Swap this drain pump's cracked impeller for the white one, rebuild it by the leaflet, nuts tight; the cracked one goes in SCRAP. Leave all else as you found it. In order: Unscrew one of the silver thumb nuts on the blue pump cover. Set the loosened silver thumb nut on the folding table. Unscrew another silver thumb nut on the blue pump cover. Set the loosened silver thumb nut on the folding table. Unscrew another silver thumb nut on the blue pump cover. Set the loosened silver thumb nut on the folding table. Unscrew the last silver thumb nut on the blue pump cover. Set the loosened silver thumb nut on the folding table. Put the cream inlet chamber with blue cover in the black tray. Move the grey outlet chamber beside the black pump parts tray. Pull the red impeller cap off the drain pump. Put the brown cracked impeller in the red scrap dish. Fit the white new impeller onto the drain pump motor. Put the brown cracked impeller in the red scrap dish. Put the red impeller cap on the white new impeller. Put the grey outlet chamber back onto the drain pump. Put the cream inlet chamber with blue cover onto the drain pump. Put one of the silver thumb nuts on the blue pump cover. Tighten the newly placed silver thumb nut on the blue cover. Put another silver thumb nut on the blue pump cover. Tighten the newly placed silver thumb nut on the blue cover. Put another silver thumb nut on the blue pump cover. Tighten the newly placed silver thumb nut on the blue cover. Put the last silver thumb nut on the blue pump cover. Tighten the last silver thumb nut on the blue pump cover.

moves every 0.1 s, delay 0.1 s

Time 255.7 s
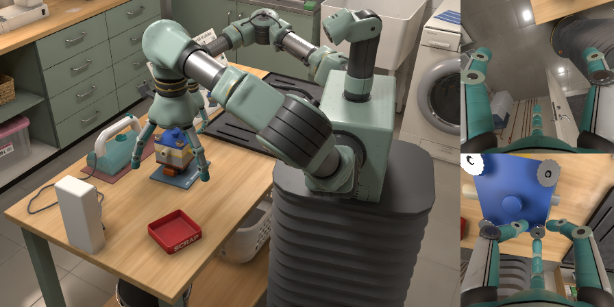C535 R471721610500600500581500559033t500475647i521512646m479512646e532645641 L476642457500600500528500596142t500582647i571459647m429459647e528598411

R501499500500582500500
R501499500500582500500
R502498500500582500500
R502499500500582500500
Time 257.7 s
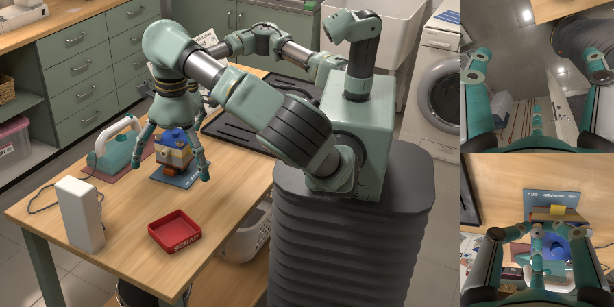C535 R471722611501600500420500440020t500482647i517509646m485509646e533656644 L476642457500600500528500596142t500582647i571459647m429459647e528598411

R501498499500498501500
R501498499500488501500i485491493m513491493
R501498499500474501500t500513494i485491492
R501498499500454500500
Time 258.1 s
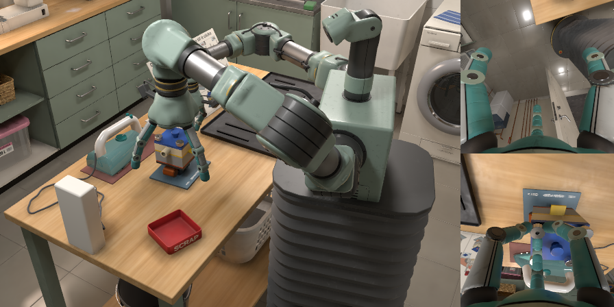C535 R471722611500600500422500438020t500482646i516510646m485509646e533656644 L476642457500600500528500596142t500582647i571459647m429459647e528598411

R501498500500438500500i486490492m515493492
R501498500500427500500i486489492
R501498500500421500500
R501498500500419500500
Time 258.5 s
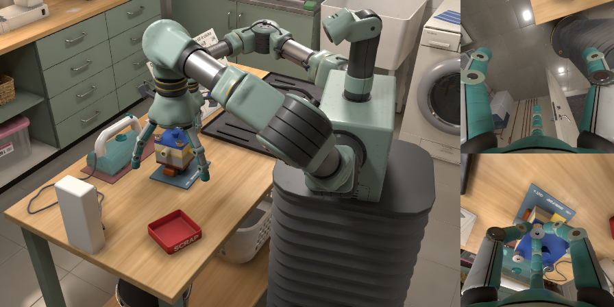C535 R471722611500600500466500406019t500482646i515510646m485508646e533654643 L476642457500600500528500596142t500582647i571459647m429459647e528598411

R501498500500418500500
R502498500500418500500
R502498500500418500500
R502498500500417500500i486488492m515493492
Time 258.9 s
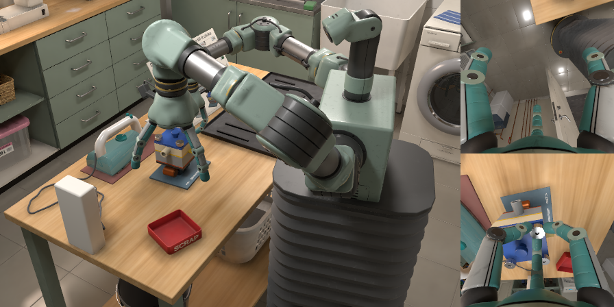C535 R471722610500600500549500413019t500482646i515510646m485508646e533650643 L476642457500600500528500596142t500582647i571459647m429459647e528598411

R501498500500417500500e497488495
R501498500500417500500
R501498500500418500500
R501498500500418500500
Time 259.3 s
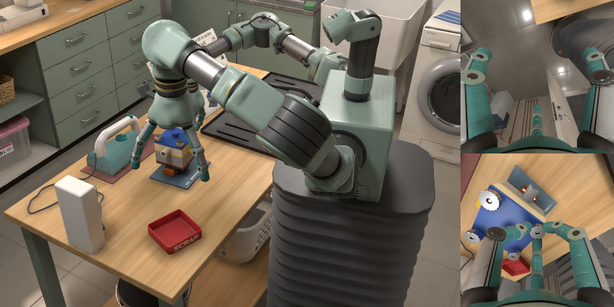C535 R471722610500600500598500482019t500482646i516510646m485509646e532647642 L476642457500600500528500596142t500582647i571459647m429459647e528598411

R501498501500418500500
R501498501500418500500
R501498501500418500500
R501498501500418500500
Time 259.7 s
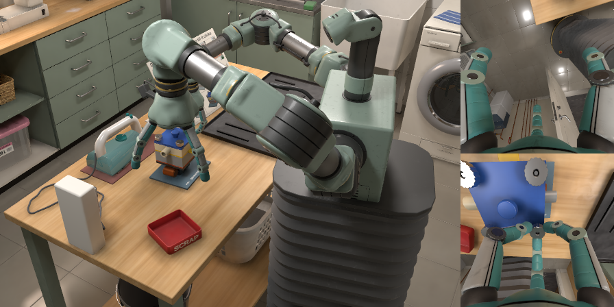C535 R471721610500600500578500563019t500482646i516510646m485509646e532645641 L476642457500600500528500596142t500582647i571459647m429459647e528598411

R501498500500418500500
R501498500500417500500i487487491m516493492
R501498500500417500500
R501498500500417500500
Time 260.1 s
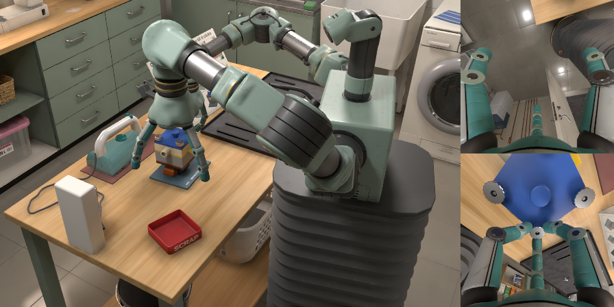C535 R471721610500600500502500600019t500482646i515510646m485508646e532643640 L476642457500600500528500596142t500582647i571459647m429459647e528598411

R501498500500420500500
R501498500500430500500
R501498500500443500500t500510495i489491493m512495494
R501498500500463500500t500503498i496497498m504498498
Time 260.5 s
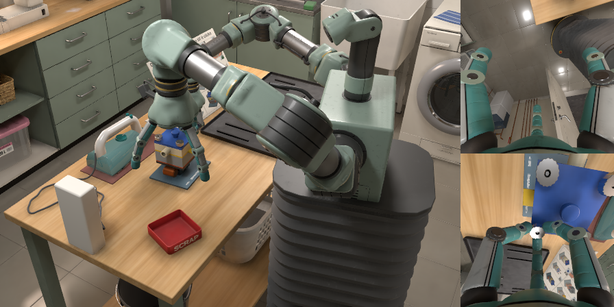C535 R471721611500600500427500568019t500482647i516509646m485509646e532641640 L476642457500600500528500596142t500582647i571459647m429459647e528598411

R501498499500479500500t500499500i501500500m499500500
Rt500498500i502501500m498501500
R501499499500499500500t500497500i503501500m498502500
R501499500500512500500t500497500i504502500m497503500
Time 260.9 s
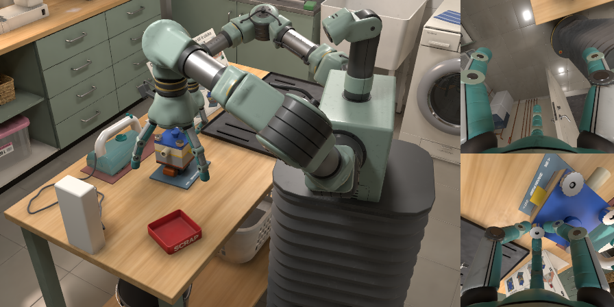C535 R471721611500600500409500541023t500480647i517510647m483509646e532641640 L476642457500600500528500596142t500582647i571459647m429459647e528598411

R501499500500527500500t500497500i503501500
R502499501500546500500
R502499501500563500500i501501500
R502499501500574500500m499500500
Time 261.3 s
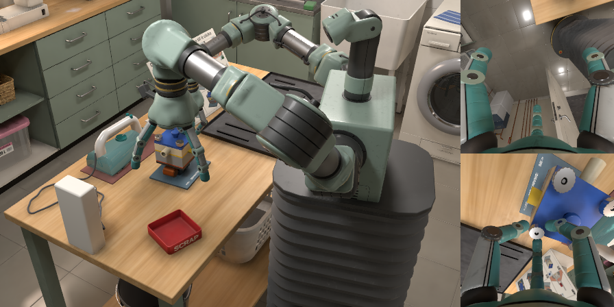C535 R471721610500600500419500559030t500476647i521511646m480512646e532641640 L476642457500600500528500596142t500582647i571459647m429459647e528598411

R502499500500579500500
R501499500500581501500m499500500e498505500
R501499500500582501500
R501499500500582501500
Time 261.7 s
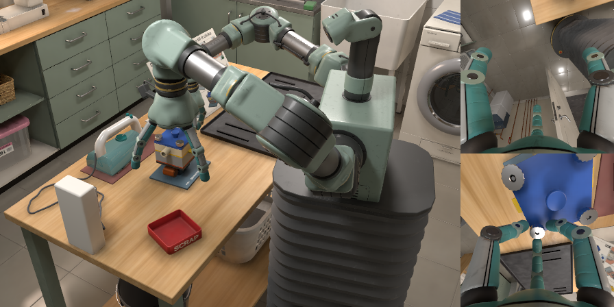C535 R471721610500600500486500599032t500476647i521512647m479512646e532643640 L476642457500600500528500596142t500582647i571459647m429459647e528598411

R502499500500582500500
R502499500500582500500
R501498500500582500500
R501499501500582501500
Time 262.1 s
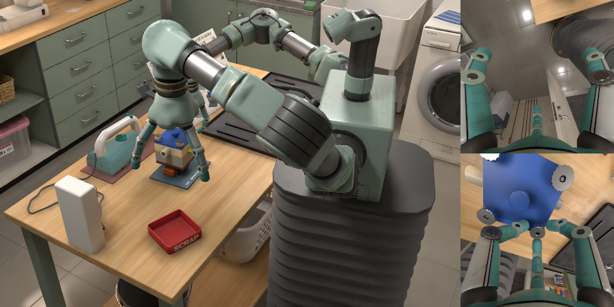C535 R471721610500600500566500575032t500476647i521512647m479512646e532644641 L476642457500600500529500596142t500582647i571459647m429459647e528598411

R501499500500583501500
R502499500500583500500e499505500
R502498500500582500500
R502499500500582500500
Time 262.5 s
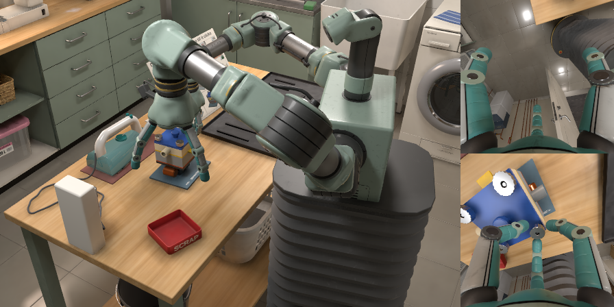C535 R471721610500600500600500497032t500476647i521512647m479512646e532647642 L476642457500600500528500596142t500582647i571459647m429459647e528598411

R501499500500582500500
R501499500500582500500
R501499500500582500500
R501499500500582500500
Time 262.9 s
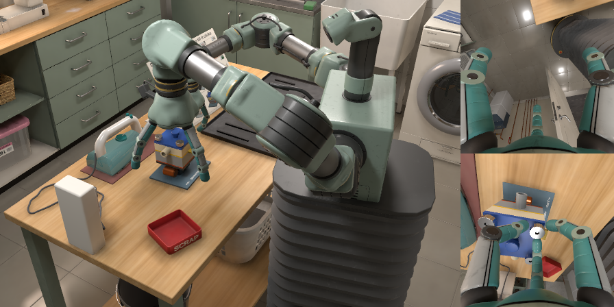C535 R471721610500600500563500422032t500476647i521512647m479512646e533649642 L476642457500600500528500596142t500582647i571459647m429459647e528598411

R501499500500582500500
R502499500500583500500
R501498500500581500500t500505500i497498500m503498500
R502499500500570500500i496498500m504498500
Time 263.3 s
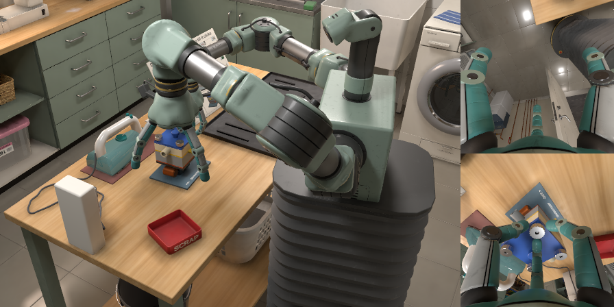C535 R471721610500600500481500402032t500476647i521512647m479512646e533652643 L476642457500600500528500596142t500582647i571459647m429459647e528598411

R501498500500556500500t500505500i496498500m504498500
R501499500500536500500t500505500i496497500m504498500
R502499500500520500500t500500499i496497500m504498500
Rt500500499i498499500m502499500
